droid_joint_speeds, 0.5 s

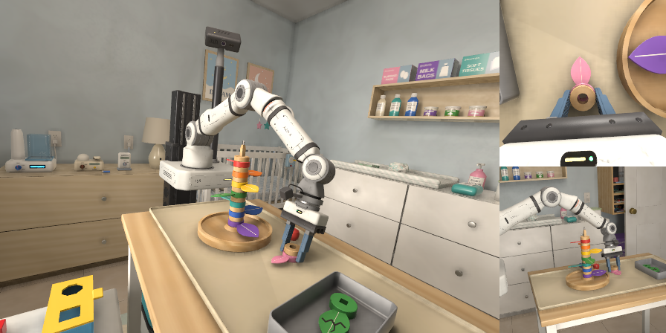R joints -2 61 68 -18 53 -77, 740 -24 21, 0 -26 -97, -100 -1 0, 45. Torso joints 487. Base. Camera 1093 -462 320, -78 60 -16, 59 80 10

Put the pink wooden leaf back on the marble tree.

[0.00, -0.24, 0.01, 0.05, 0.21, -0.09, 0.68, 0.000, 0.000, 0.000, 0.000]
